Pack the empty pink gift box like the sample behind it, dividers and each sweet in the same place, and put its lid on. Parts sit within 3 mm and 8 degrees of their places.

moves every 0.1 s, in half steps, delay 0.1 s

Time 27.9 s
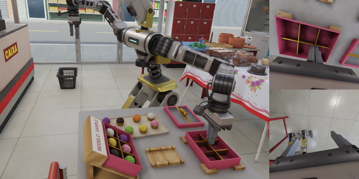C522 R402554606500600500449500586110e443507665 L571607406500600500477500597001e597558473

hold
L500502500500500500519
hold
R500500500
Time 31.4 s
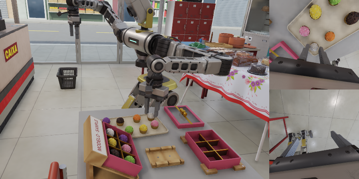C522 R402554606500600500449500586110e443507665 L522605447500600500415500553033e591551467

hold
hold
L500500500500500500497
L500500500500500500496
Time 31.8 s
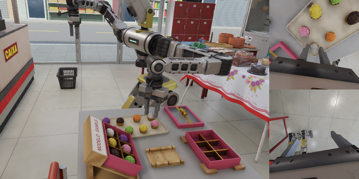C522 R402554606500600500449500586110e443507665 L522605447500600500415500553031e591551467

hold
L500500500500500500497
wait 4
L500474500
L504448497
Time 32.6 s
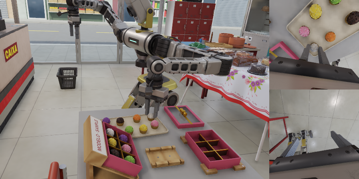C522 R402554606500600500449500586110e443507665 L522603447500600500415500553028e591551467

L517442486
L532452470
L549472452500500500500e516514518
L561492438
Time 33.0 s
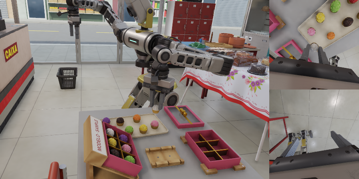C522 R402554606500600500449500586110e443507665 L529592440500600500415500553028e593553469

L567502432
L568502432
L568498432
L568500432e504506505
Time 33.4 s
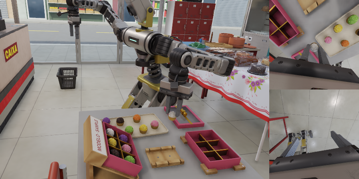C522 R402554606500600500449500586110e443507665 L542593427500600501415499553028e596553472

L568500432
L565502435
L548518449
L530534466
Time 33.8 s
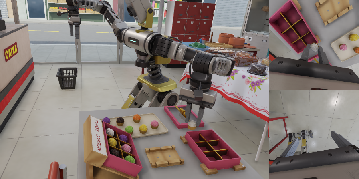C522 R402554606500600500449500586110e443507665 L557594412500600501415499553028e596553471

L513538484
L505536496
L500532500e503508504
L497528501
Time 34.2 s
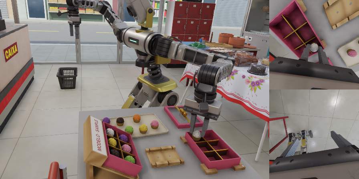C522 R402554606500600500449500586110e443507665 L559602410500600500415500553028e596553472

L497518501
L500508500500500500503
hold
hold
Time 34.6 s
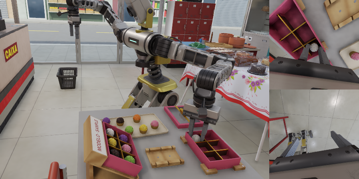C522 R402554606500600500449500586110e443507665 L559605410500600500415500553031e596553472

hold
L500484500
L497466501
L485458510
L468460521
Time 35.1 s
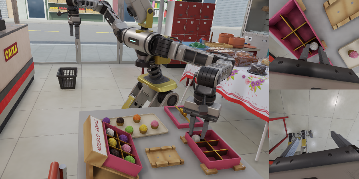C522 R402554606500600500449500586110e443507665 L559601410500600500415500553031e596553472

L444476536
L423492549500500500505e494504494
L416500554e490506490
L416500554
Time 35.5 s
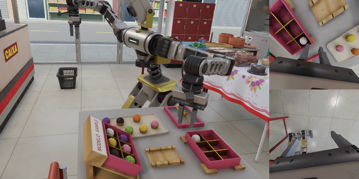C522 R402554606500600500449500586110e443507665 L545596419500600500415500553036e594553470

L417500553
L420502550
L443512537
L468520521
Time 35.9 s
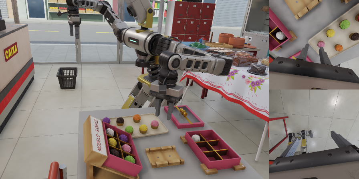C522 R402554606500600500449500586110e443507665 L527596430500600500415500553036e590551465

L486516508
hold
hold
hold
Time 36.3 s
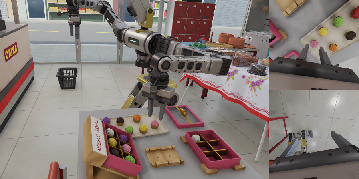C522 R402554606500600500449500586110e443507665 L525599432500600500415500553036e589550464

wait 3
L500512500
L500524500500500500497
L500526500
L501522498
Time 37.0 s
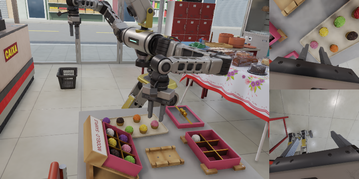C522 R402554606500600500449500586110e443507665 L525602432500600500415500553033e589550465

L499514497
L500508500
hold
hold
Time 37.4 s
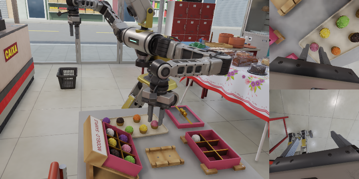C522 R402554606500600500449500586110e443507665 L525605432500600500415500553033e589550465

L500500500500500500497
L500500500500500500496
L500500500500500500497
hold
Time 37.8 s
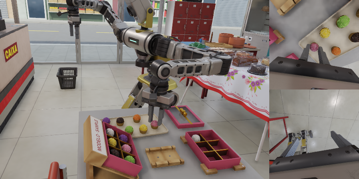C522 R402554606500600500449500586110e443507665 L525605432500600500415500553028e589550465

L500500500500500500497
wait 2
L500474500
L504448497
L521442486e503508504
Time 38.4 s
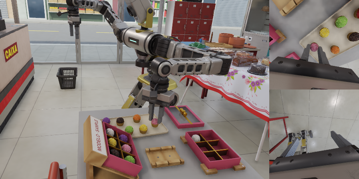C522 R402554606500600500449500586110e443507665 L525599432500600500415500553027e589550465

L545452472e512514511
L569474458
L583492447
L590500444
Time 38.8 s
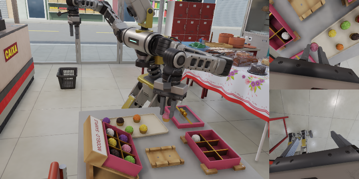C522 R402554606500600500449500586110e443507665 L536593425500600500415500553027e592552467

L591500442
L591500442e509510512
L590500444
L590500444
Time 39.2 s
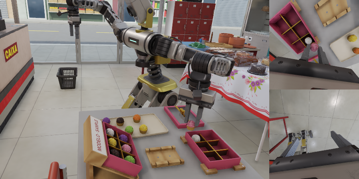C522 R402554606500600500449500586110e443507665 L559592410499600501415499553027e595553471

L584504446
L567520457498500499500
L547534468
L523538483
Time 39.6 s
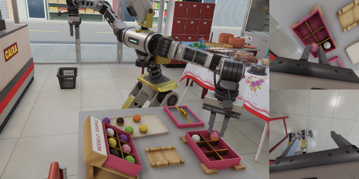C522 R402554606500600500449500586110e443507665 L574597401499600500415499553027e594552470

L505534496
L498530499e501512503
L500528500e500510500
L500520500
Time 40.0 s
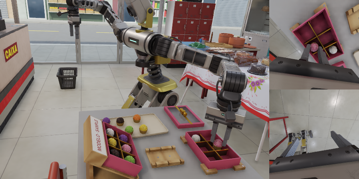C522 R402554606500600500449500586110e443507665 L575604400500600500415500553027e594553470

L500508500500500500504
hold
L498500499
hold
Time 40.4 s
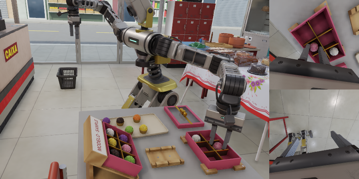C522 R402554606500600500449500586110e443507665 L575605400500600500415500553031e594553470

hold
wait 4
L500484500
L496468503
L482458508
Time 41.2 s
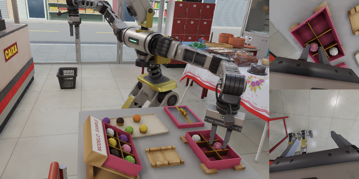C522 R402554606500600500449500586110e443507665 L575602400500600500415500553031e594553470

L463460514
L435476524
L414492533
L405500537e490504490
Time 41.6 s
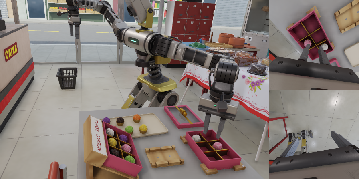C522 R402554606500600500449500586110e443507665 L564596404500600500415500553031e594552469

L403500536500500500505
L401498535
L403500536
L403502536
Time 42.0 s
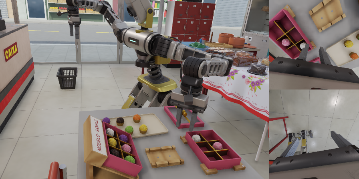C522 R402554606500600500449500586110e443507665 L545595411500600499415501553036e591551466

L403500536
L404498534
L409502533
L434512526
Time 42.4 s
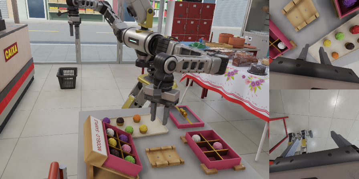C522 R402554606500600500449500586110e443507665 L523596419500600499415501553036e583548460

L462520516
L483514507
hold
hold
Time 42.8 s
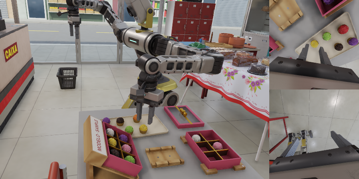C522 R402554606500600500449500586110e443507665 L513599423500600500415500553036e577547456

hold
hold
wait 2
L500514500
L500526500500500500497
